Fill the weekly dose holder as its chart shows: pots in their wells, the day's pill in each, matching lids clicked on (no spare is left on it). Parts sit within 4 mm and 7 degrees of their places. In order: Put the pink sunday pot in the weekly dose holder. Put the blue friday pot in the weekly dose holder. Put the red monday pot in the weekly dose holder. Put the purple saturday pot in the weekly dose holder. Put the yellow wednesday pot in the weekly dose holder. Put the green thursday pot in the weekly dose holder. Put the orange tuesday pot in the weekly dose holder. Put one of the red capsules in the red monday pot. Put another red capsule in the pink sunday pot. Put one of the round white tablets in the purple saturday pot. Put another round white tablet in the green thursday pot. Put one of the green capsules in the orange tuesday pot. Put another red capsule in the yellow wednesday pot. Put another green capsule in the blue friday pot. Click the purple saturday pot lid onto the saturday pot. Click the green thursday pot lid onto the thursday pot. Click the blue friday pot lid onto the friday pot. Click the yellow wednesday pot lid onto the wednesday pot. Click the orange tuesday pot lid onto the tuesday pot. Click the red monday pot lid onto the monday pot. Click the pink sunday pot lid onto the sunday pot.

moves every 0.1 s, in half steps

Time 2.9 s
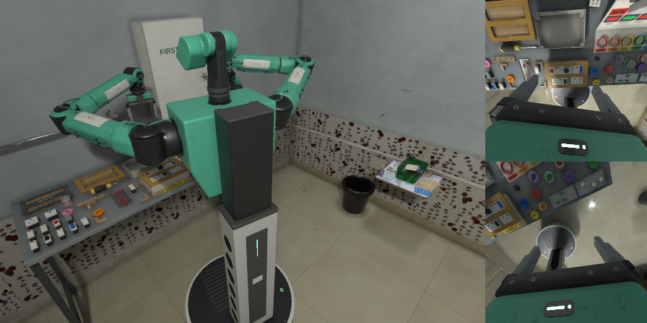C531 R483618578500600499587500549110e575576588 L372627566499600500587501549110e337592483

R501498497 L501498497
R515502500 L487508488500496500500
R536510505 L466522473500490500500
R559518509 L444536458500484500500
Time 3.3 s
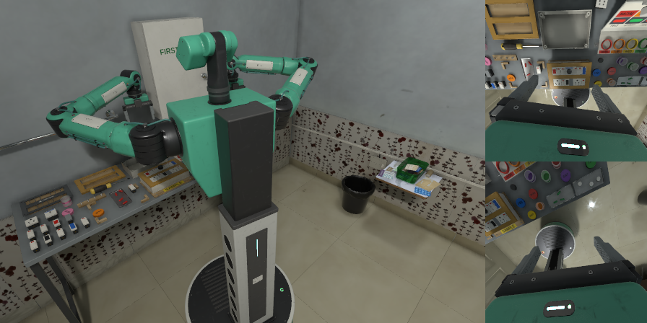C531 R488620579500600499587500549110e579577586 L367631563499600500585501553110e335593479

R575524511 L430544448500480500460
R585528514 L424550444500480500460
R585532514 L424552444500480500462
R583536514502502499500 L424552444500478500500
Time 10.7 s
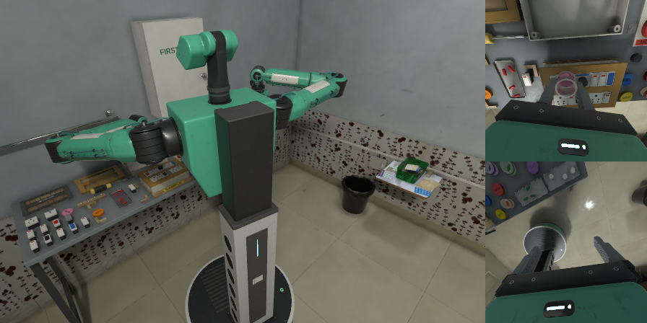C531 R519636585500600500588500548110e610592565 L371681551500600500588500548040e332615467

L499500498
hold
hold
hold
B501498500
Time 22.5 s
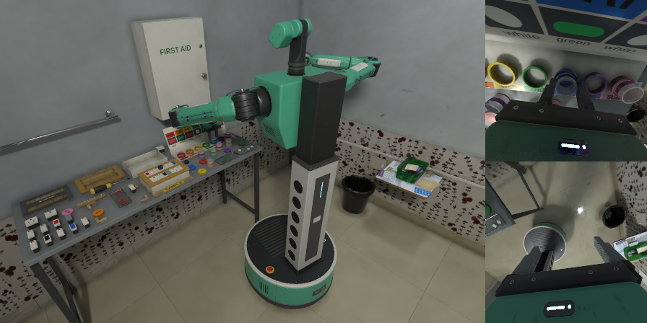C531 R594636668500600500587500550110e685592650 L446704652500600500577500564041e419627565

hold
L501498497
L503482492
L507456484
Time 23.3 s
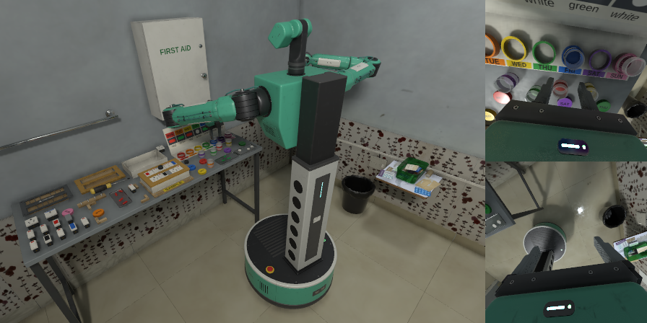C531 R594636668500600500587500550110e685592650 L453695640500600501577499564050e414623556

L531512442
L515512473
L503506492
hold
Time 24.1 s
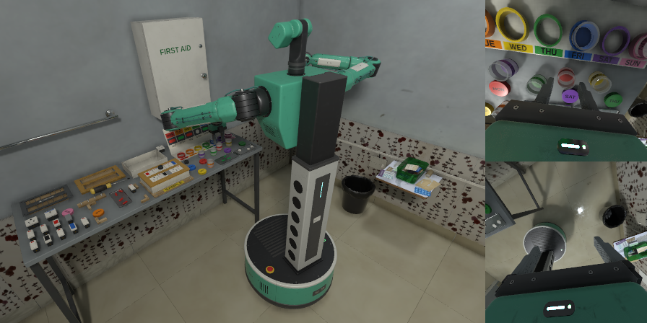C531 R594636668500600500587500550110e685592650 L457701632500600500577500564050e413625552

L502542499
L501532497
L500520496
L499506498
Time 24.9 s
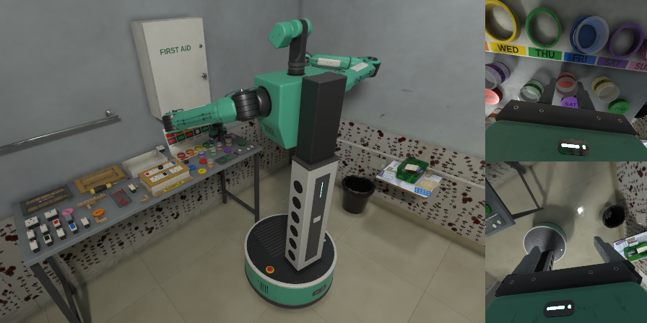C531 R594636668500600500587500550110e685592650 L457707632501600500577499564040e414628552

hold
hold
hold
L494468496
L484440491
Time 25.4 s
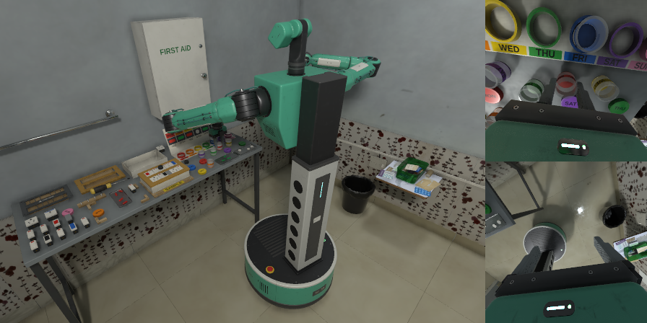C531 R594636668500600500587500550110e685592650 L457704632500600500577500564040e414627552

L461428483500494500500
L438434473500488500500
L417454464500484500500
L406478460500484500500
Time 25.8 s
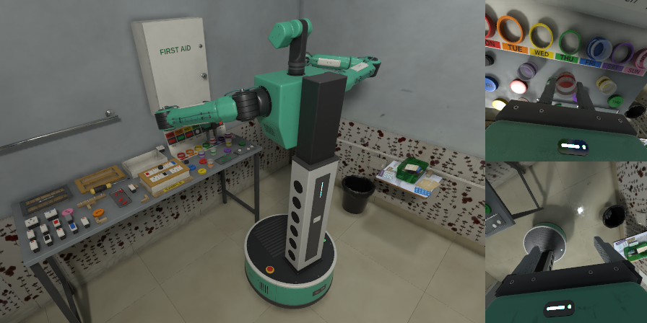C531 R594636668500600500587500550110e685592650 L444691627500600500572500570040e409620542

L400492460500484500500
L400496460500482500500
L399498458501482502500
L401500457501484502500
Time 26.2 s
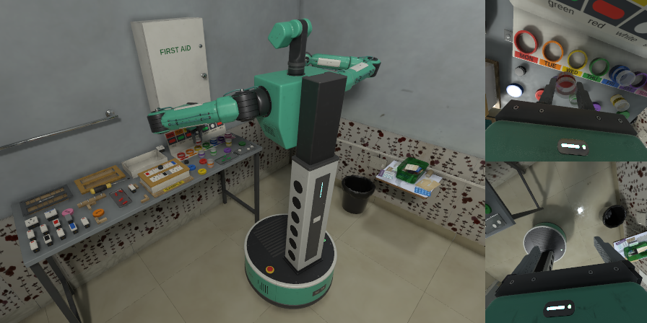C531 R594636668500600500587500550110e685592650 L423690619500600500562500578040e406617528

L404504459500484500500
L406510460500484500500
L419524465498486501500e498494479
L440536474499488503500
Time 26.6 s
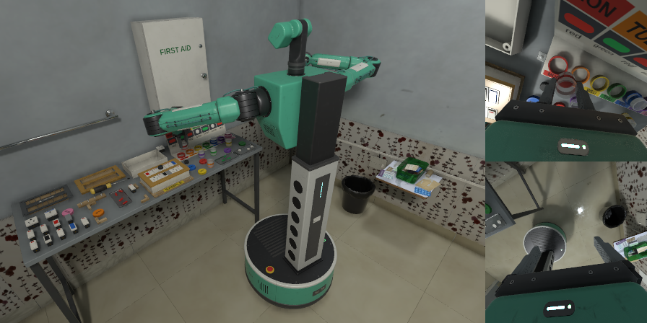C531 R594636668500600500587500550110e685592650 L403693610501600500553500585040e405615520

L467528487501494502500
L489514494
hold
hold
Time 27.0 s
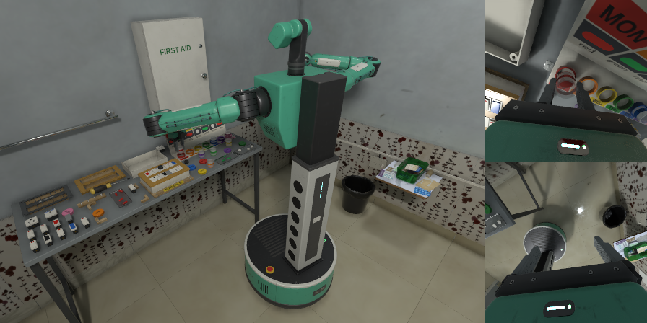C531 R594636668500600500587500550110e685592650 L398697608500600500550500586040e405616519

hold
L502498499
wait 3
L504496499
hold
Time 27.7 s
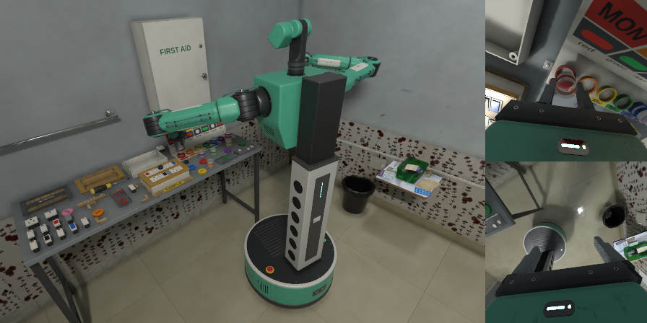C531 R594636668500600500587500550110e685592650 L399697608500600500550500586040e405616519

L502498499
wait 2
L499508498
L497518497
L497522497
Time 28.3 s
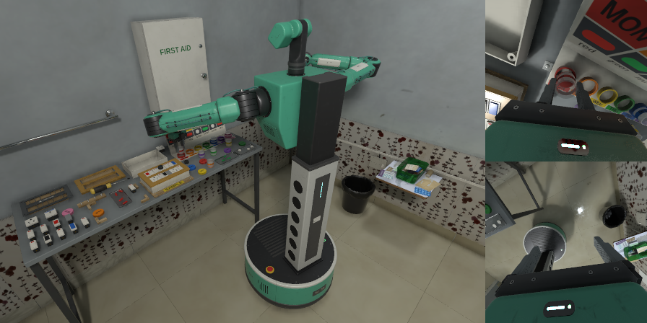C531 R594636668500600500587500550110e685592650 L398699608500600500550500586040e405617520

L499520498
L501518497
L501516497
L501512497
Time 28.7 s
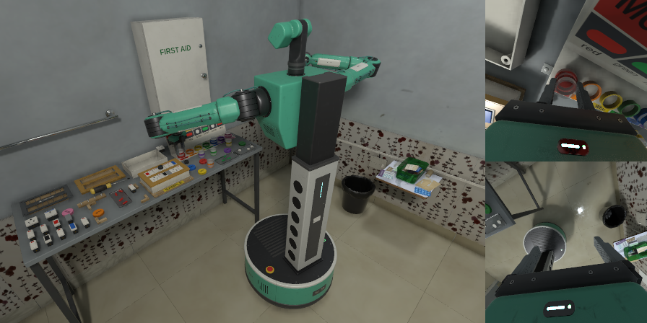C531 R594636668500600500587500550110e685592650 L398704608500600500550500586040e406618520

L501506497
hold
L502500499
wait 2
L499500498500500500510
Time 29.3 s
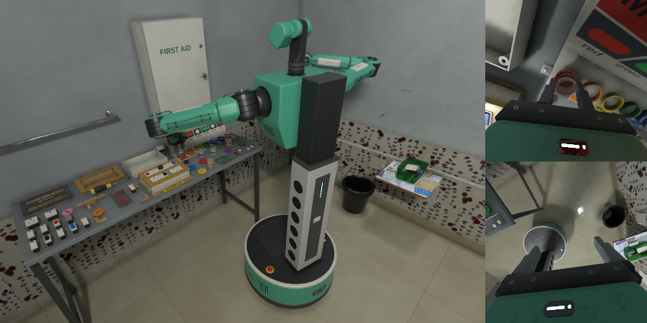C531 R594636668500600500587500550110e685592650 L398705608500600500550500586040e406619520

hold
hold
L502498499
L504482499
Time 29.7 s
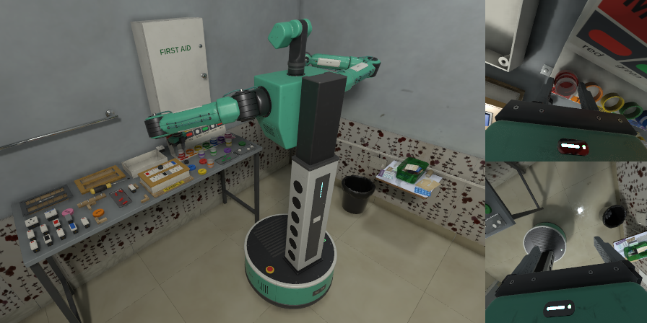C531 R594636668500600500587500550110e685592650 L398705608500600500550500586050e406619521

L508454499
L532442498
L569452501
L598472502
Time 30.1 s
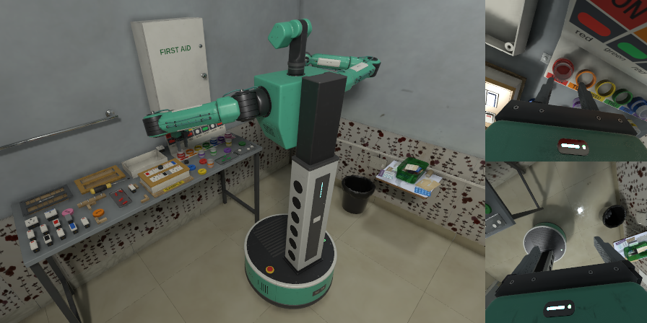C531 R594636668500600500587500550110e685592650 L406695608500600500550500586050e405616518

L607488503
L601502501
L588512499
L564514498
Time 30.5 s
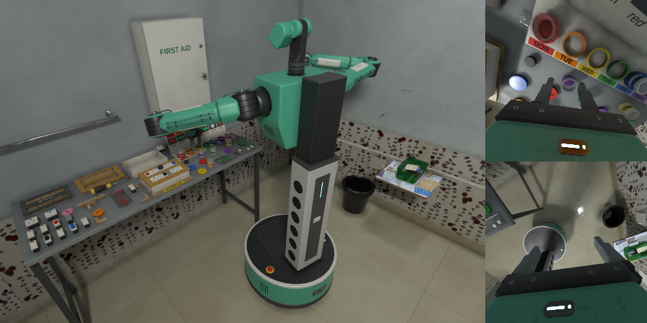C531 R594636668500600500587500550110e685592650 L427695609500600500550500586050e405618521

L530510499
L508504499
hold
hold
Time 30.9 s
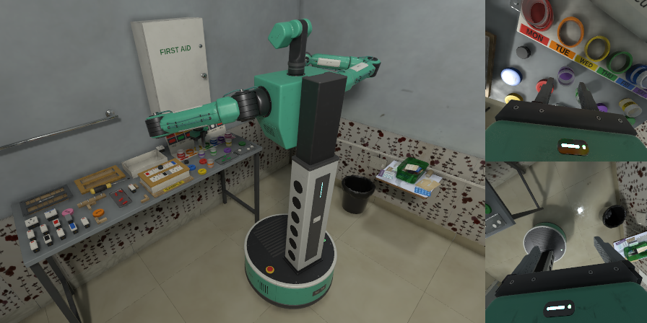C531 R594636668500600500587500550110e685592650 L431697609500600500550500586050e406619522

hold
hold
hold
L499500498
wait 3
L502520499
L502540499e503510512
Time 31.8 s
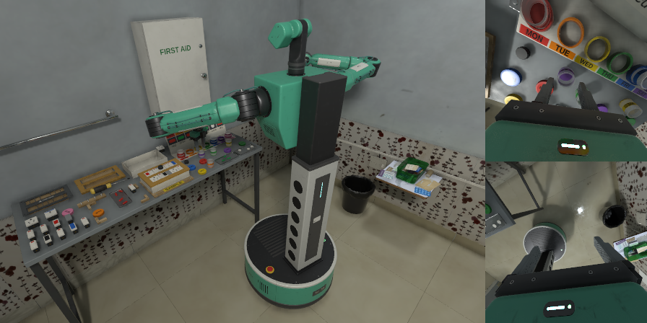C531 R594636668500600500587500550110e685592650 L431699609500600500550500586050e406620523

L501544497
L500534500
L501520497
hold
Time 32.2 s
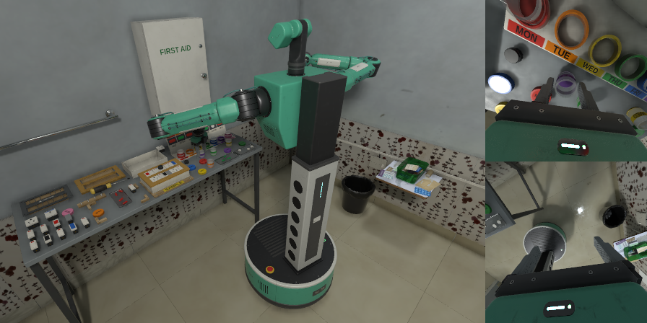C531 R594636668500600500587500550110e685592650 L431706609500600500551500586050e407622524

hold
L502498499500500500487
hold
hold
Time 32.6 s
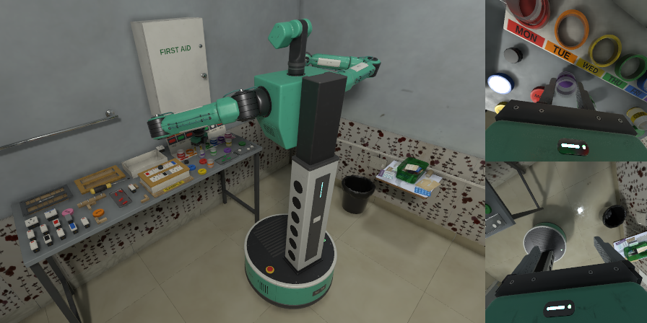C531 R594636668500600500587500550110e685592650 L431706609500600500550500586040e407622524

L499498498
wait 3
L503472501
L504442505
L509422518
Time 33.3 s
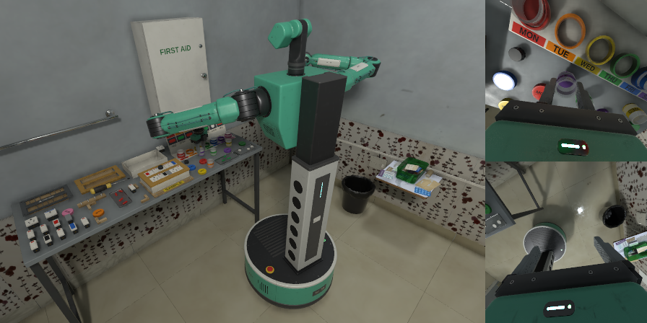C531 R594636668500600500587500550110e685592650 L431701610500600500550500586040e406620524

L519418531500498500500
L530430553500496500500
L536448570500492500500
L541470581500490500500
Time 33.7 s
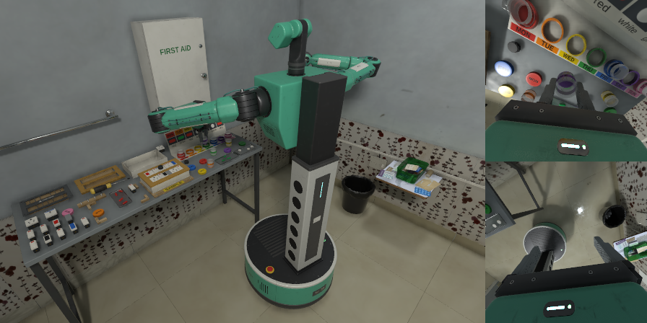C531 R594636668500600500587500550110e685592650 L436686621500600500547500588040e406617534

L542486584500490500500
L545496586500492500500
L545498586500492500500
L547500585500492500500e537502593
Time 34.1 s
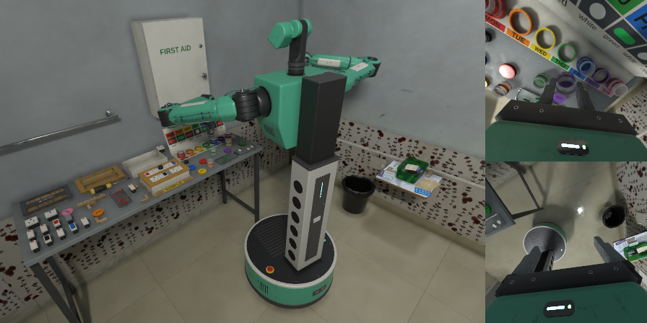C531 R594636668500600500587500550110e685592650 L446685640500600499541500591040e412620554

L545504586502492499500e542504589
L543518582502492499500
L538534575501490502500
L528548554
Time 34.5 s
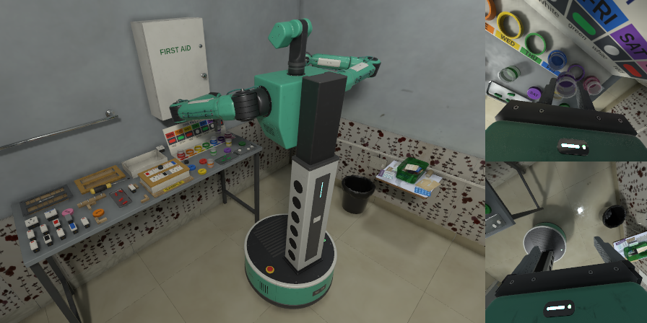C531 R594636668500600500587500550110e685592650 L455689658500600499535501594040e422622572

L516554530502498499500
L504540509
L500516500
hold
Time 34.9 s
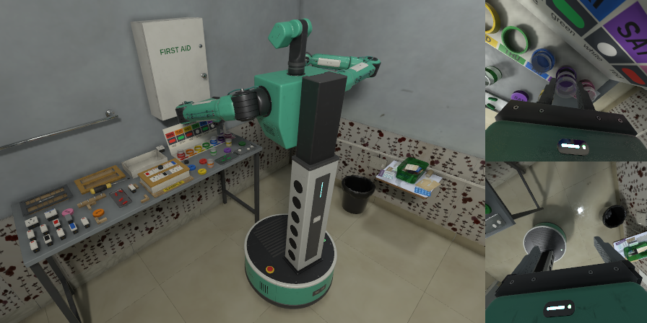C531 R594636668500600500587500550110e685592650 L457697663500600500534500594040e426626576

L501500497
hold
hold
L501508497
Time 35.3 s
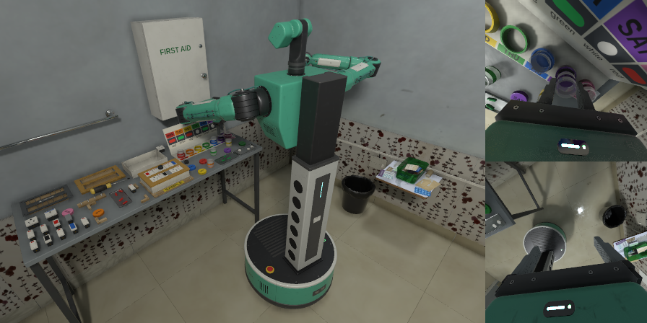C531 R594636668500600500587500550110e685592650 L457697663500600500534500594040e426626576

L501518497
L501522497
L499518498
L499518498
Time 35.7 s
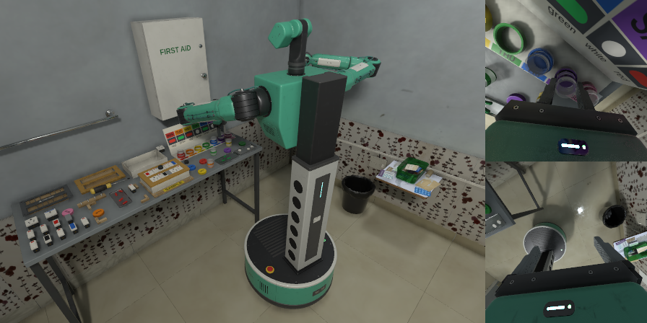C531 R594636668500600500587500550110e685592650 L458701663500600500534500594040e427628576

L499516496
L500512496
L499506498
hold
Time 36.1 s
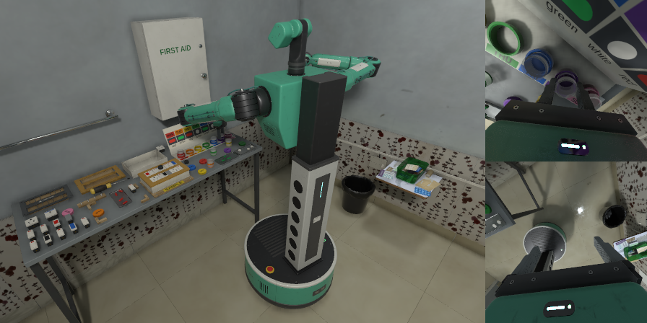C531 R594636668500600500587500550110e685592650 L458704663500600500534500594040e428629576

hold
hold
L499500498500500500510
hold
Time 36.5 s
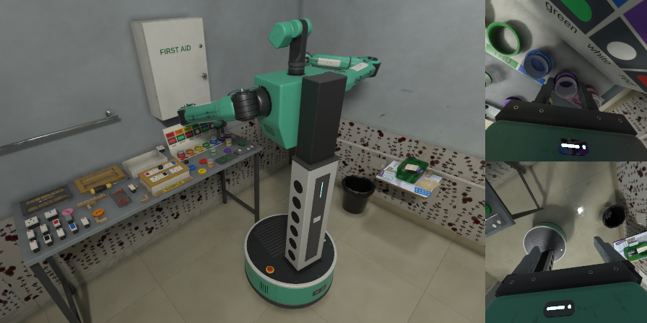C531 R594636668500600500587500550110e685592650 L457705663500600500534500594050e428629576

hold
hold
L502480495
L505450491
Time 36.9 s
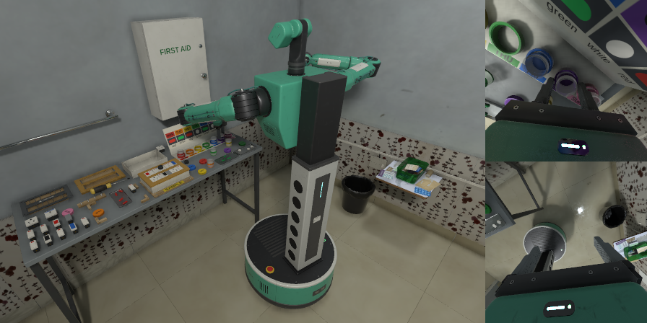C531 R594636668500600500587500550110e685592650 L458702662500600500534500594050e427629576

L519440473
L545456441
L558480423
L557504426
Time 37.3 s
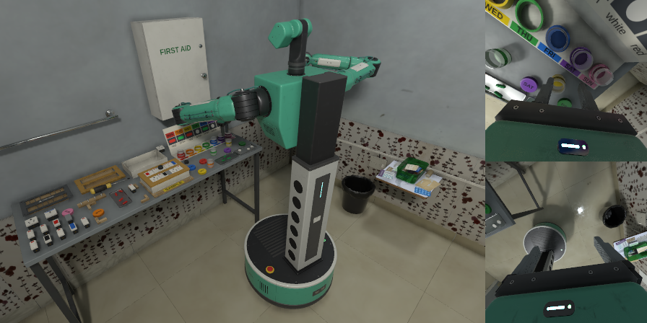C531 R594636668500600500587500550110e685592650 L467694651500600500534500594050e422626571

L541516447500500500500
L519512473
L505506491
hold
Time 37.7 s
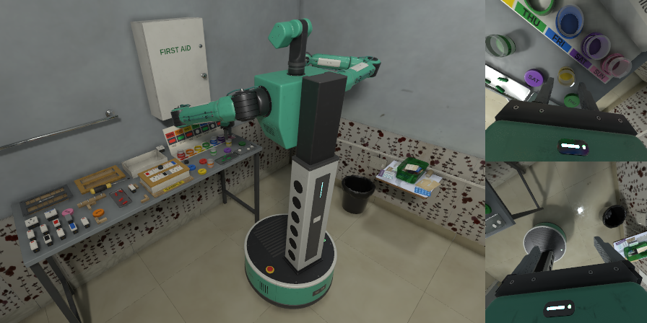C531 R594636668500600500587500550110e685592650 L471697646500600500534500594050e421628568

hold
hold
L499520498
L500540500
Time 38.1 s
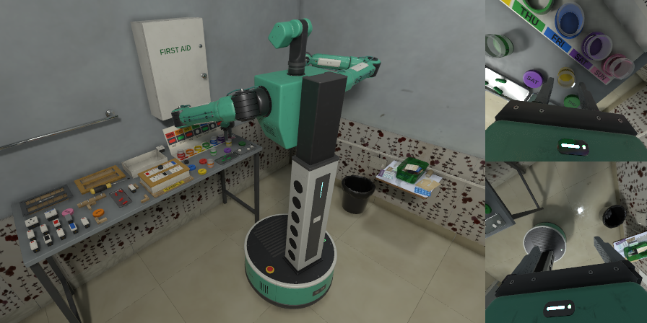C531 R594636668500600500587500550110e685592650 L472700646500600500534500594050e422628568

L501544497
L499536498
L499520498500500500500
hold
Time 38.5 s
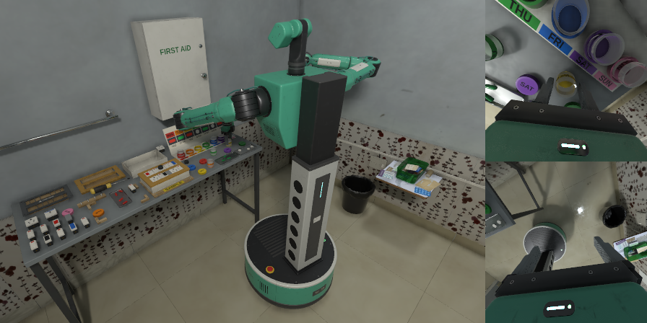C531 R594636668500600500587500550110e685592650 L472707646500600500534500594050e423632569

hold
L500498496500500500487
hold
hold
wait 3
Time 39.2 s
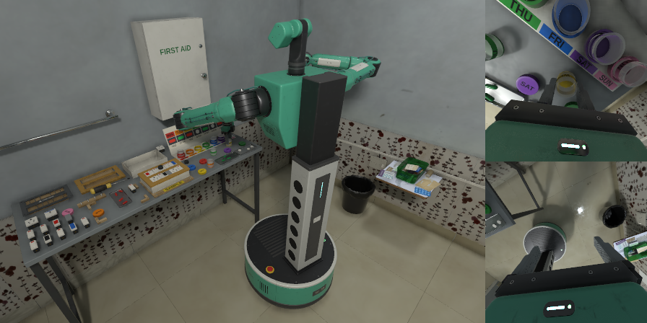C531 R594636668500600500587500550110e685592650 L472706646500600500534500594040e423632568

L492472497
L480448493
L453442484
L429452474
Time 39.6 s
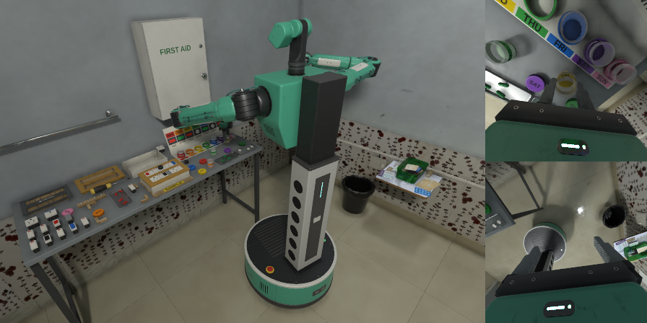C531 R594636668500600500587500550110e685592650 L467698644500600500534500594040e420628565

L411468471
L406484470
L406496469
L406498469
